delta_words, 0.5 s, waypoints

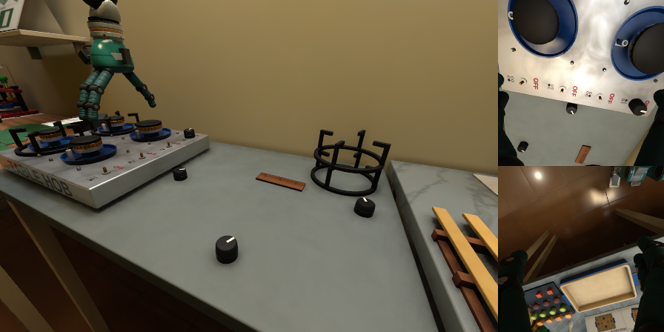R 399 -32 -308, 0 100 0, -71 0 71, 126, tips 0 -75 146, 12 74 147, -12 74 147. L -298 91 486, -2 100 -1, 27 2 96, 126, tips 0 92 134, 12 -91 135, -12 -92 136. Base. Head 45 26. Camera 242, 0 44 90, 100 0 0

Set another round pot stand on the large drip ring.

R right 0 L right 198 up 4 near 24 ccw 6t500500500i500500500m500500500 E499500
